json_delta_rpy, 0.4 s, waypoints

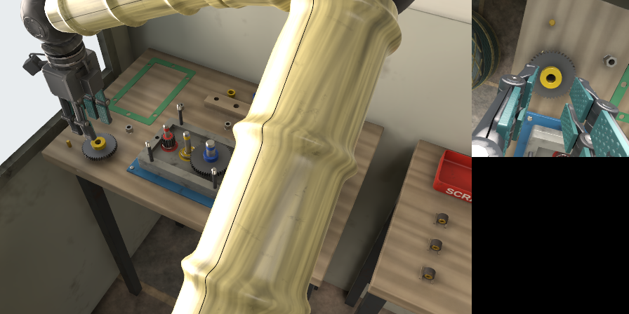R 640 93 94, 0 -1 -100, 97 -26 0, 36. Camera 116 -295 707, 62 12 -77, 20 -98 0

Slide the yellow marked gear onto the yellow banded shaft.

{"arm": {"position": {"x": 0.3, "y": 0.2, "z": -51.8}}}
